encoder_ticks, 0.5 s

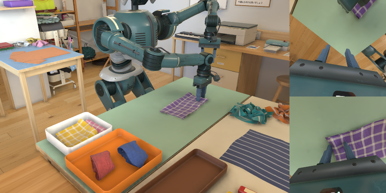R joints 79 1 -95 76 -101 85 75, 444 58 13, 0 -4 -100, 2 -100 4, 37. L joints 129 51 -126 122 109 -75 0, 376 215 169, -1 0 -100, -87 -49 1, 49. Torso joints 291. Base. Camera 1027 -982 565, -62 66 -42, 73 69 -1
2941,2063,971,2916,904,3014,2898,37,3515,2629,617,3431,3290,1191,2045,49,291,0,0,2048

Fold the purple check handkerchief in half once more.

2942,2070,964,2919,904,3023,2896,25,3515,2628,617,3430,3291,1191,2044,49,291,0,0,2048
